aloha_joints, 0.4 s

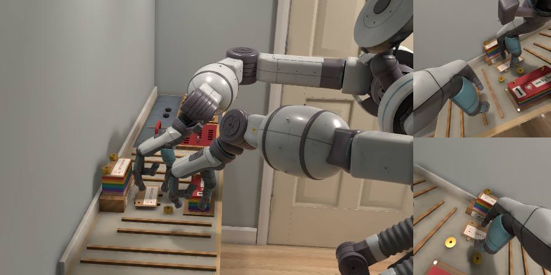R joints 126 14 -94 93 53 -73 86, 806 188 47, 1 13 -99, 100 5 2, 25, tips 22 27 153, 22 89 155, 8 55 93. L joints -22 105 55 122 68 -53 58, 692 335 78, 0 -14 -99, -100 -1 0, 22, tips 22 -29 153, 23 -87 155, 9 -54 93. Torso joints 283. Base. Camera 616 1489 681, 3 -94 -35, -100 -5 4
[-0.386, 1.831, 0.955, 2.135, 1.192, -0.921, 1.016, 0.18, 0.022, -0.029, 0.153, 0.023, -0.087, 0.155, 0.009, -0.054, 0.093, 2.207, 0.250, -1.637, 1.631, 0.932, -1.266, 1.497, 0.21, 0.022, 0.027, 0.153, 0.022, 0.089, 0.155, 0.008, 0.055, 0.093, 0.283, 0.000, 0.000, 0.000]

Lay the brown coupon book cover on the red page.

[-0.387, 1.831, 0.955, 2.135, 1.190, -0.919, 1.016, 0.18, 0.021, -0.030, 0.153, 0.022, -0.088, 0.155, 0.009, -0.055, 0.093, 2.204, 0.248, -1.638, 1.628, 0.927, -1.262, 1.499, 0.21, 0.022, 0.026, 0.153, 0.022, 0.090, 0.155, 0.008, 0.055, 0.093, 0.283, 0.000, 0.000, 0.000]
